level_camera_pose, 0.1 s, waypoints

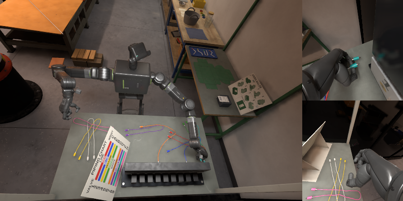R -383 887 441, 31 94 -16, -47 1 -88, 25, tips 16 19 106, 16 74 108, 6 44 74, -10 40 66, -21 39 60. L 601 1176 254, 2 93 -36, -100 0 -6, 2, tips 18 -34 106, 18 -58 107, 6 -45 63, -10 -43 56, -22 -42 51. Base. Camera 2057, 12 81 57, 99 -15 0
R404722360531594484453501412025t500500500i500500500m500500500r500500500l500500500 L650794313502593464400500494002t500500500i500500500m500500500r500500500l500500500 B500500500

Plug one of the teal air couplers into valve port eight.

R404722360531594484452501412026t501500500l500500499 L649786314502594465400500493001t500496498i501505497r500499500
